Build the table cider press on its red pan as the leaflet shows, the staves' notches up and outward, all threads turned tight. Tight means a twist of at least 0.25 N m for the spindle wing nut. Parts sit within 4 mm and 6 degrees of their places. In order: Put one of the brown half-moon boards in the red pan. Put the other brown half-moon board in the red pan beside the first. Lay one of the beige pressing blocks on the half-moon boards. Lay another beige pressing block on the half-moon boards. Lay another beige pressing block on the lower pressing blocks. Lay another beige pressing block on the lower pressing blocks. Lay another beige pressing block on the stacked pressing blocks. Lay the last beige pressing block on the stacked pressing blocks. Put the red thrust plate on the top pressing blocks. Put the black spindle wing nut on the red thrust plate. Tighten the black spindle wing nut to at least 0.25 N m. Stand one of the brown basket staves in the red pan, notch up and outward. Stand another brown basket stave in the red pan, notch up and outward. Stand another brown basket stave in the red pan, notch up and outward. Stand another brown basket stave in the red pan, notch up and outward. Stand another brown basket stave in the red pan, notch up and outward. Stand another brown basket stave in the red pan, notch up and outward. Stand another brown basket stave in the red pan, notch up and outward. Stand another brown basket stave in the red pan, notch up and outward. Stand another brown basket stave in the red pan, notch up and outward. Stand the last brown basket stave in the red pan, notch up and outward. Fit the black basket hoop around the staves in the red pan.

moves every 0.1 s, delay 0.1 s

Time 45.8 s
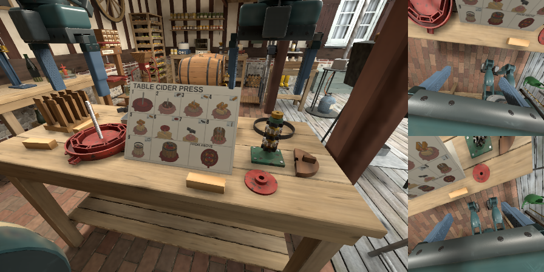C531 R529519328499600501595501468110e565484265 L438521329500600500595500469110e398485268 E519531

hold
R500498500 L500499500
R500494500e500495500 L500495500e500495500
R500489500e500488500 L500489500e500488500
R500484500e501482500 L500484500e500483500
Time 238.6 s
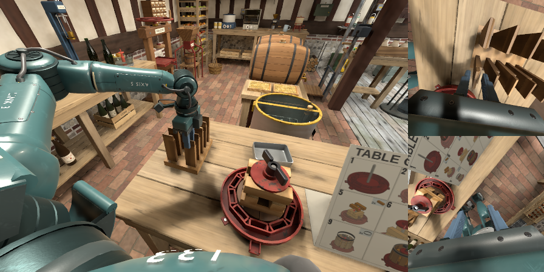C540 R587541259500600500556500417052e626511199 L486595353499600501533500595023e417527328 E529540

hold
hold
hold
hold
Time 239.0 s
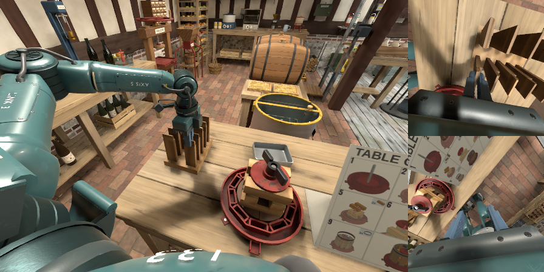C540 R587541259500600500556500417052e626511199 L486595353499600501533500595007e417527328 E529540

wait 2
L500490500
L500478500
L500466500
L500458500e499484496
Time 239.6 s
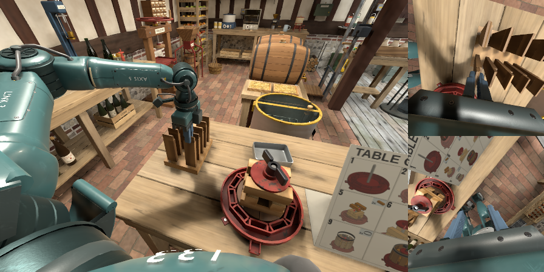C540 R587541259500600500556500417052e626511199 L486586353499600501533500595007e416524328 E529540

L500450500e502480496
L501446500e503480496
L501444500
L503445498500502500500
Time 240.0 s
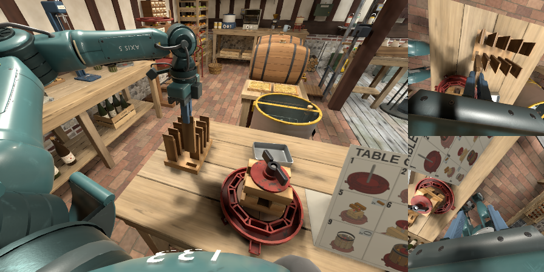C540 R587541259500600500556500417052e626511199 L487564353499600501532500595007e417516326 E529540

L512450492500509500500
L525458484500517500500
L536468477500524500500e530478503
L542476473500528500500
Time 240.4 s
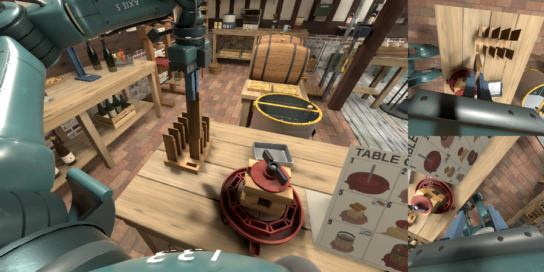C540 R587541259500600500556500417052e626511199 L496545347500600501553500585007e426508326 E529540

L545482471500530500500
L546487471500531500500
L546491470500532500500
L547493470499532499500e543490500
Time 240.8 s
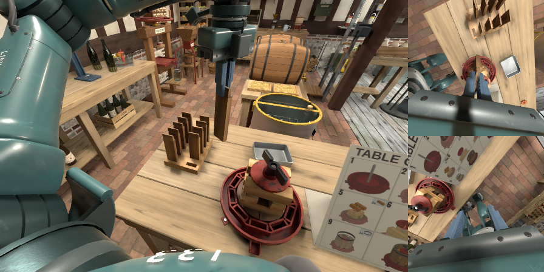C540 R587541259500600500556500417052e626511199 L516539335499600501585500552007e443502328 E529540

L547494470499532499500
L547495469500532499500
L547499470500532500500
L547500470500532500500
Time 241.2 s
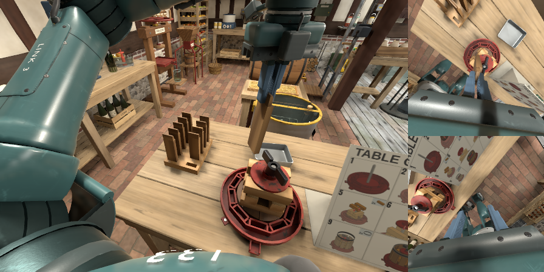C540 R587541259500600500556500417052e626511200 L536537322499600500600501507007e464500327 E529540

L547502470500532499500
L547505469500532499500e546503485
L546510470500532499500e545505482
L543516472500530499500e541509483
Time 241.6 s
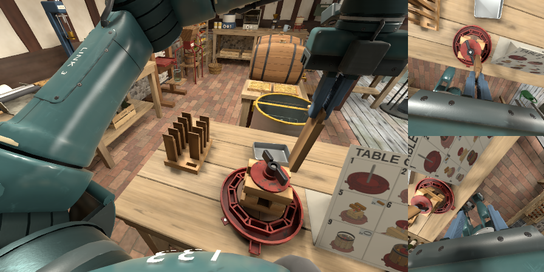C540 R587541259500600500556500417052e626511200 L557540309500600500592500460007e484501321 E529540

L531530480500521500500
L518543489500512500500
L508552496500506499500
L502555499
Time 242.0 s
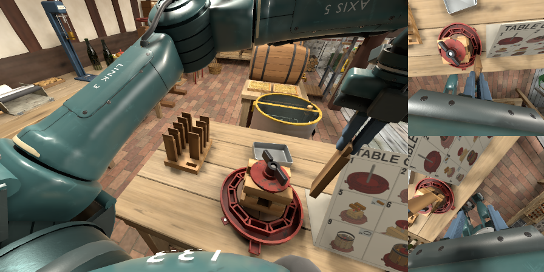C540 R587541259500600500556500417052e625511199 L566556303500600500580500440007e493510320 E529540

L499554500
L499551500
L500540500
L500527500
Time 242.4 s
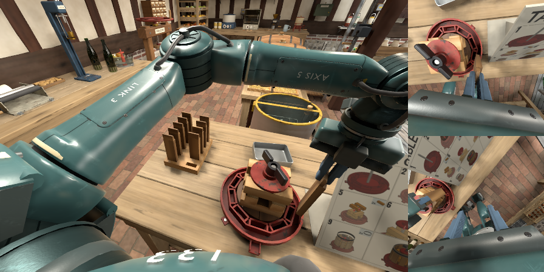C540 R587541259500600500556500417052e625511199 L566578303500600500580500440007e494520323 E529540

L500512500
hold
L500500500
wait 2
L495503504499499500500
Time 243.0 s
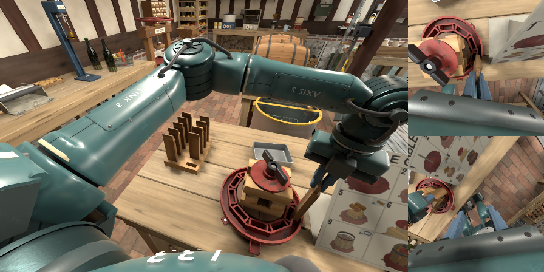C540 R587541259500600500556500417052e626511199 L566581303500600500580500440007e494522324 E529540

L491506508499498500500e490499506
L493508507
L497508502
L500509500
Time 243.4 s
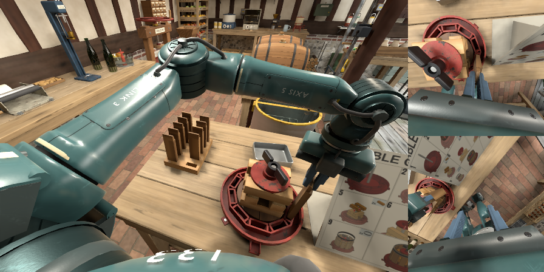C540 R587541259500600500556500417052e626511199 L563584305500600499581499441007e491523326 E529540

L500508500
L500505500
hold
hold
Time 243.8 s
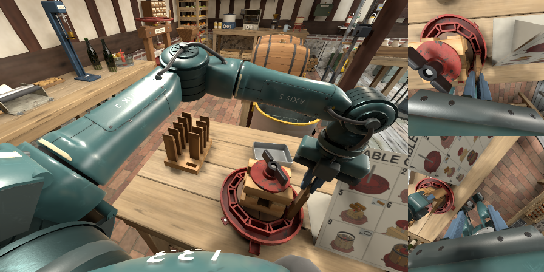C540 R587541259500600500556500417052e626511199 L563587305500600499581499441007e491524326 E529540

hold
L500506500
L500512500
L500513500
L500510500500500500511
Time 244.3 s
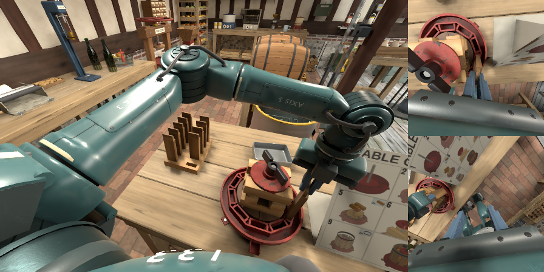C540 R587541259500600500556500417052e626511199 L563590305500600499581499441007e492526326 E529540

hold
L500502500
hold
hold
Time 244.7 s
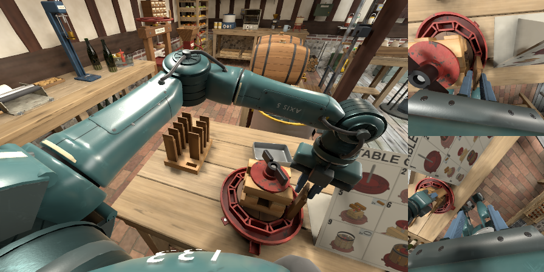C540 R587541259500600500556500417052e626511199 L563592305500600499581499441018e492526326 E529540

hold
L500487500
L499474500500499500500
L497462503501493500500
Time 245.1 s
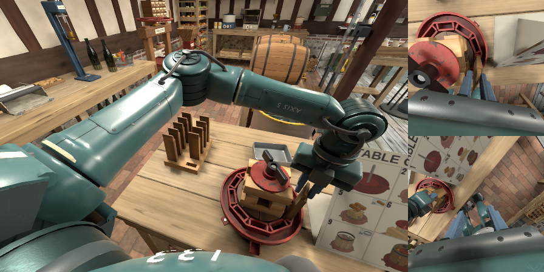C540 R587541259500600500556500417052e625511199 L563588305500600499581499442018e491524326 E529540

L492458506500486501508
L480464516500478501500
L467475526500471500500
L459484532500470500500
